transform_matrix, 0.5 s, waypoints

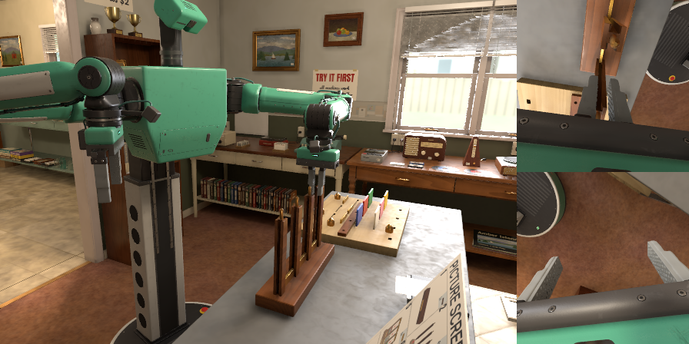R 436 -412 320, 0 0 -100, 82 -58 0, 110. L 564 120 222, 0 -1 -100, -96 -28 0, 14. Base. Camera 1106 -704 527, -66 71 -25, 73 68 1
right matrix: 0.578 0.816 0.000 0.436 0.816 -0.578 0.001 -0.412 0.000 0.000 -1.000 0.320; gripper: 0.110
left matrix: 0.284 -0.959 -0.001 0.564 -0.959 -0.284 -0.008 0.120 0.007 0.003 -1.000 0.222; gripper: 0.014
base: 0.000 0.000 0.000

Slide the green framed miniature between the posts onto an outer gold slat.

right matrix: 0.578 0.816 0.000 0.437 0.816 -0.578 0.000 -0.412 0.000 0.000 -1.000 0.320
left matrix: 0.285 -0.959 -0.004 0.559 -0.959 -0.285 -0.006 0.158 0.004 0.005 -1.000 0.276; gripper: 0.020
